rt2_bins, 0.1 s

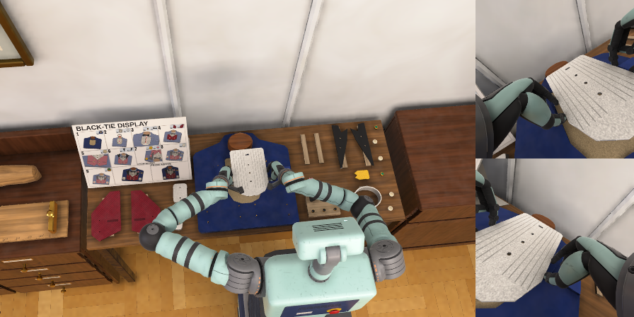R 477 70 947, 2 32 -95, 100 -1 2, 10, tips 10 24 104, 12 57 105, 6 36 60. L 473 217 947, 4 -32 -95, -100 -2 -3, 10, tips 11 -24 104, 12 -57 105, 5 -36 59. Base. Camera -234 323 2761, 40 -7 -91, -10 -99 3

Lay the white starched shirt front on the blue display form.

0 126 132 123 128 128 128 207 128 128 128 128 128 128 128 128 128 127 132 123 128 128 128 210 128 128 128 128 128 128 128 128 128 128 128 128
